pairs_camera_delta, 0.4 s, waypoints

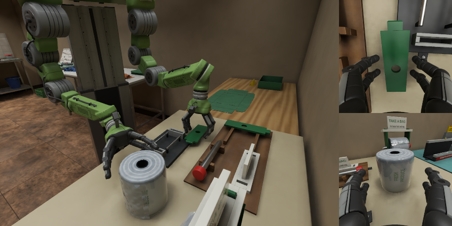R -107 136 486, 54 50 -68, -84 25 -48, 126, tips 18 -74 147, 18 74 147, -18 74 147, -18 -74 147. L 121 80 724, -1 94 34, -85 -19 49, 71, tips 18 44 146, 18 -43 146, -18 -44 146, -18 43 146. Base. Camera 400, -4 -91 -41

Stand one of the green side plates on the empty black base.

R: position x=+0 y=+0 z=+0 thumb thumb_x=+0 thumb_y=+0 thumb_z=+0 index index_x=+0 index_y=+0 index_z=+0 middle middle_x=+0 middle_y=+0 middle_z=+0 ring ring_x=+0 ring_y=+0 ring_z=+0 | L: position x=-1 y=+2 z=+1 rotation rx=+0.0 ry=-0.5 rz=-0.1 grip=-3 thumb thumb_x=+0 thumb_y=-3 thumb_z=+0 index index_x=+0 index_y=+3 index_z=+0 middle middle_x=+0 middle_y=+3 middle_z=+0 ring ring_x=+0 ring_y=-3 ring_z=+0 | base forward=+0 left=+0 turn_left=+0.0
